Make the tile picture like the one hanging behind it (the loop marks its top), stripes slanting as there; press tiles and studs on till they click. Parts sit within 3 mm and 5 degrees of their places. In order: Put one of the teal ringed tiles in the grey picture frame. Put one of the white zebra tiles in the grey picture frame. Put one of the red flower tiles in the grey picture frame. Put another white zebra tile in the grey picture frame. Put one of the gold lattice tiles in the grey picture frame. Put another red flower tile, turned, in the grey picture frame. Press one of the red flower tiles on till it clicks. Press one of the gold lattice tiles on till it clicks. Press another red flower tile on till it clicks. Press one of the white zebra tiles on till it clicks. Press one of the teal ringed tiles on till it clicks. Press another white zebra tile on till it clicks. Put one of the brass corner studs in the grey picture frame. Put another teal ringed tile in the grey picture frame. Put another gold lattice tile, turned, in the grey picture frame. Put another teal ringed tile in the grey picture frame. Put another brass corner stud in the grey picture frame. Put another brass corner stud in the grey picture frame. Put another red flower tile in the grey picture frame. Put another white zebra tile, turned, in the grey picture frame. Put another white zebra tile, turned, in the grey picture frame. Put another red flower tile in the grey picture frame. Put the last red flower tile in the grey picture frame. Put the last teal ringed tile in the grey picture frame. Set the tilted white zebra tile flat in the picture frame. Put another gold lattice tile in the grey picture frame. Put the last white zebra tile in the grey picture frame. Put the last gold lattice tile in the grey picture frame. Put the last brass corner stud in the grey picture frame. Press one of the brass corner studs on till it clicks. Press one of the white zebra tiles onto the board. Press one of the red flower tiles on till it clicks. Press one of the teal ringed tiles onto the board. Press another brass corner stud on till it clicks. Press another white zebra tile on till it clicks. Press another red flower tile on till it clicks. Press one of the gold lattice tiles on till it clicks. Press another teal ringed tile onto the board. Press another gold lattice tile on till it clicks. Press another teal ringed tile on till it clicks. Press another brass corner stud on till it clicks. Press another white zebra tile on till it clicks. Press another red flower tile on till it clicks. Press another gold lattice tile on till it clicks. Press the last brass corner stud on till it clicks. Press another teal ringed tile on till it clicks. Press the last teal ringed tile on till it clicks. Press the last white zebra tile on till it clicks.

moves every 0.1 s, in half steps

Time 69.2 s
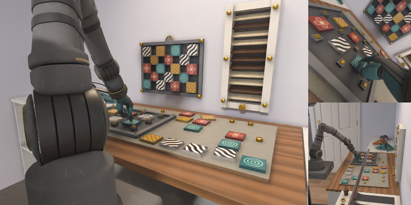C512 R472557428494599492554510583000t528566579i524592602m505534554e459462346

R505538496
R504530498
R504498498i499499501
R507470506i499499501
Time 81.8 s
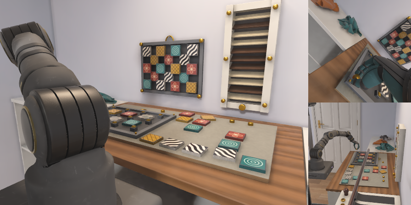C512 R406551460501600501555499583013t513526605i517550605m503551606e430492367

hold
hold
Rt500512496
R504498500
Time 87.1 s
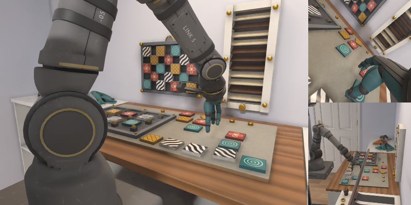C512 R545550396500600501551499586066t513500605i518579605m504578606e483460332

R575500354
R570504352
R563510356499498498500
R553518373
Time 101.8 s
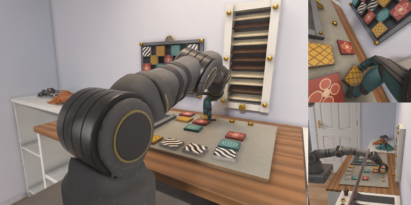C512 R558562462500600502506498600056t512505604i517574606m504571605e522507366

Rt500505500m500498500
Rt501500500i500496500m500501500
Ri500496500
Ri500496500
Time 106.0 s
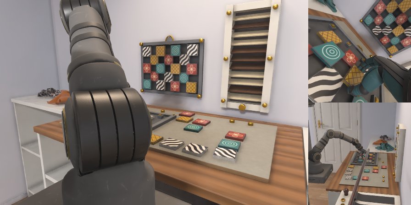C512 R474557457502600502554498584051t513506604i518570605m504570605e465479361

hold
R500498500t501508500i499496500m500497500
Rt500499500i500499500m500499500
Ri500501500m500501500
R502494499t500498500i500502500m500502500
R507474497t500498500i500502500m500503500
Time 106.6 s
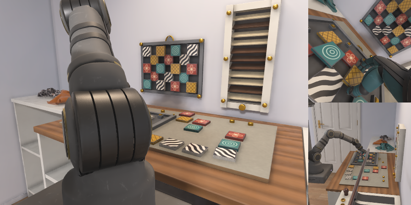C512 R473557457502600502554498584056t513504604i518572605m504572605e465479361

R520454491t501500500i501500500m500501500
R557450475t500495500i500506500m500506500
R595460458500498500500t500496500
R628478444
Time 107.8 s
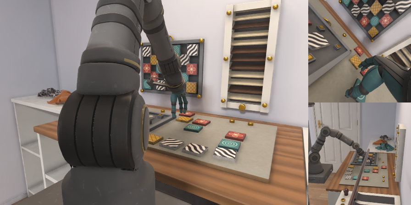C512 R525550435501600501551499586066t513500604i518579605m504578605e488465347

R600524455
R566524471
hold
hold
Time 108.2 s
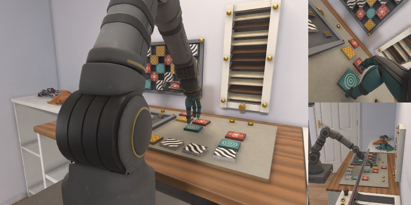C512 R535554430501600501550499587066t513500604i518579605m504578605e495466345

hold
hold
hold
R502516499
R504534500
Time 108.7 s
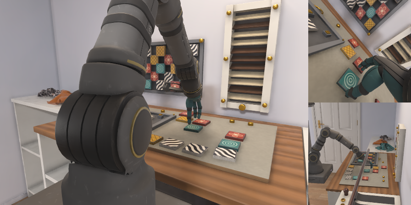C512 R536555430501600501550499587066t513500604i518579605m504578605e496466346

R504546500
R503546501t500503500i500497500m500497500
R502534499t500506500i500495500m500495500
Ri500495500
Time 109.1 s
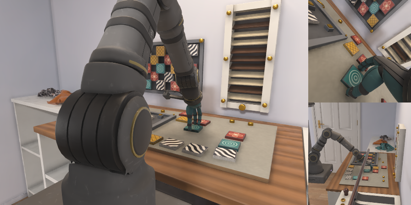C512 R536561430501600501550499587060t513503604i518575605m504575605e497468349

R500510500t500505500i500495500m500495500
Rt500505500i500495500m500495500
Rt500505500i500495500m500495500
Rt500501500i500499500m499500500
Rt500507500i500497500m500499500
R502500499t501512500i500494500m500498500
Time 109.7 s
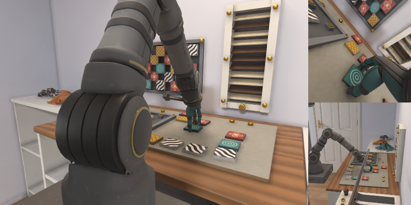C512 R536562430501600501550499587053t513506604i518571605m503572605e497468349

Rt501516499i500492499m500496499
Rt501515499
Rt501515499i499491499m500494499
hold
hold
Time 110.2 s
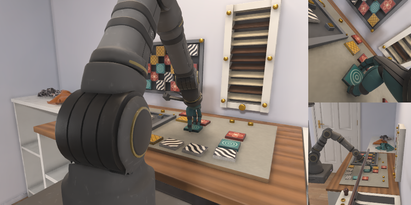C512 R536562430501600501550499587052t513507605i517571605m503571605e497468349

R500478500i500491500
R495456504
R477432522
R454424544501502502500
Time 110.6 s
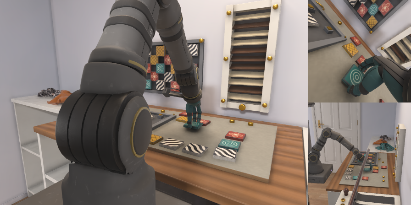C512 R535557431501600501550499587052t513507605i518571605m503571605e496467347

R430440568
R412462586498504501500
R401484595
R395496600500504500500
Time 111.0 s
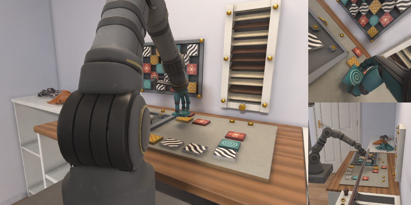C512 R524550441500600500551500586052t513507605i518570605m503571605e490468351

R393500601
R393500601502504499500
R393500601
R393500601502504499500
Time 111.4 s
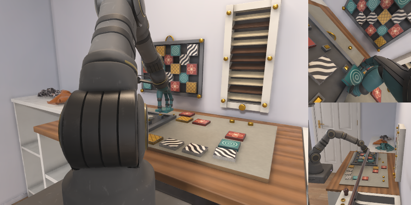C512 R508550457500600500553500585051t513507605i518570605m503571605e482475361

R393502601
R396502598
R409502585501502502500
R428500567501502502500
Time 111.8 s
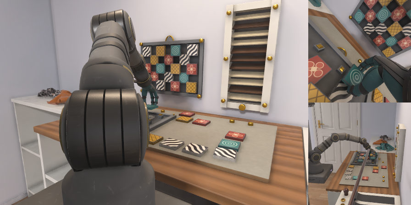C512 R492551471501600500554499584051t513507605i518570605m503571605e477488370

R454498544
R475498523
hold
hold
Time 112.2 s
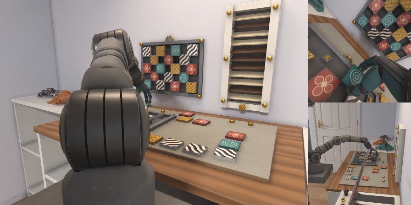C512 R486551476500600500555500584051t513507605i518570605m503571605e475495375

hold
hold
Rt500515499
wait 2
R502496499
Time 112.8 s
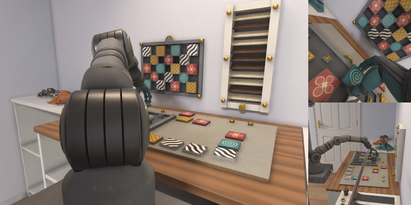C512 R486551477500600501555499584051t512507605i518570605m503571605e475495375

hold
hold
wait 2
R502516499500502500500
R504532498
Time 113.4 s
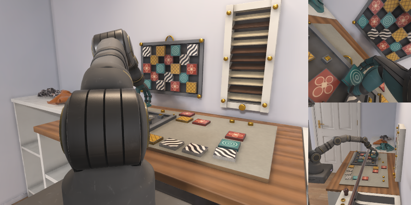C512 R486551477500600501555499584051t512507605i518570605m503571605e475495375

R504540498
R504538498
hold
R502514499
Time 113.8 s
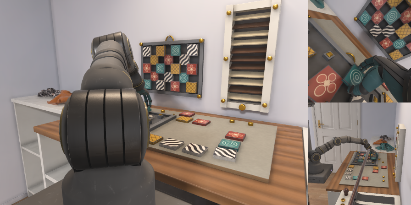C512 R486556477500600501555499583051t512507605i518570605m503571605e475497375

hold
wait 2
Rt500508500i500495500m500498500
R502498499t501500500i500500501m500499500
Rt500499500i500501500m500501500
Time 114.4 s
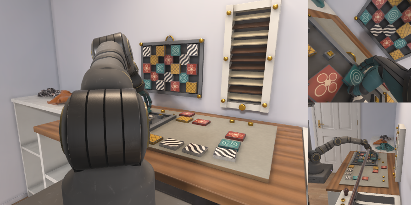C512 R486557477500600501555499583053t512506605i518571606m503571605e475497375

R502494499t500498500i500502500m500502500
R505476497t500498500m500503500
R517456494t500501500m500497500
R552450484t500501500m500491500
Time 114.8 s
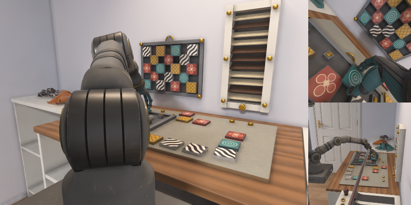C512 R487555477500600501555499583056t513504605i518573606m503573605e475496375

R589458474i500501500
R623474464t500506500i500496500m500501500
R640486459t500502500i500499500m500499500
R647494455t500507500i500493500m500495500
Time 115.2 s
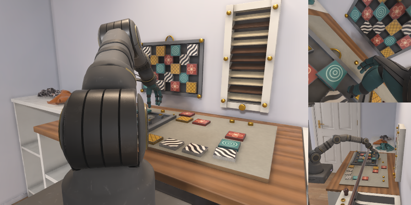C512 R502550473500600501555499583049t513508605i518571606m503568605e481489372

R650498456t500510500i500490500m500495500
R650498456t500505500m500495500
R650500456t500504500i500495500m500498500
R649500454i500498500m500499500
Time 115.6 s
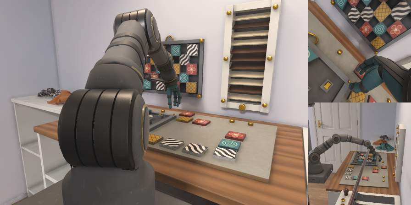C512 R523550466500600501555499583035t513514605i518562606m503562605e491485369

R649500454t500506499i500495499m500498499
R651500454t500501500i500499500m500499500
R650498456t500503500i500498500
R650500456t500500501i500502500m500501500
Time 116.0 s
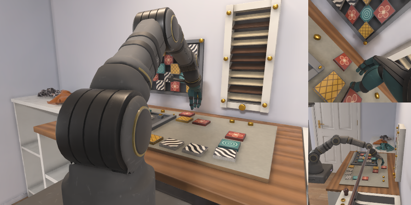C512 R545550460500600501555499583031t513517604i518560605m503560605e502486366

R650500456m500501500
R649502454
R645508456t500500499
R623518462t500500499
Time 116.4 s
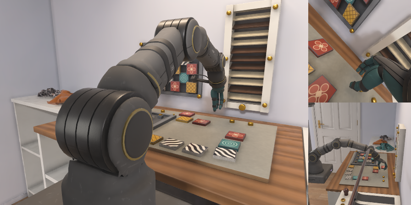C512 R567550454500600500555500583031t513518605i518561605m503561605e514491364

R598526469
R561522480
R534514488
hold
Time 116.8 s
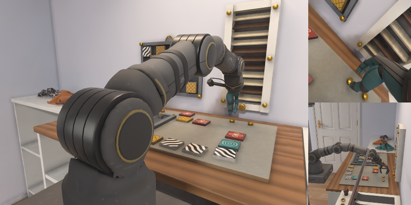C512 R579553450500600501555500583031t513518604i518561605m503561605e521499364

hold
hold
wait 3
R498498501
hold
